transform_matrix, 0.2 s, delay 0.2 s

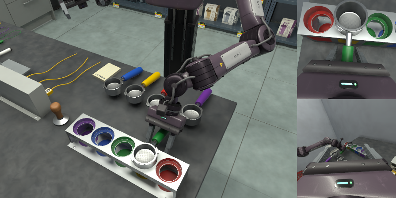R 412 -211 1168, 70 70 -11, 68 -71 -18, 110. L 659 123 870, 57 -10 -82, -17 -99 0, 56. Camera 1040 257 1494, -65 -27 -71, -35 94 -3
right matrix: 0.210 0.680 0.703 0.412 -0.052 -0.710 0.702 -0.211 0.976 -0.183 -0.114 1.168; gripper: 0.110
left matrix: 0.806 -0.170 0.566 0.659 -0.138 -0.985 -0.100 0.123 0.575 0.003 -0.818 0.870; gripper: 0.056

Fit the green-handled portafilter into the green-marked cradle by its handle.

right matrix: 0.209 0.680 0.703 0.412 -0.051 -0.710 0.702 -0.211 0.977 -0.183 -0.113 1.168
left matrix: 0.808 -0.170 0.565 0.660 -0.138 -0.985 -0.099 0.123 0.573 0.002 -0.819 0.870; gripper: 0.016
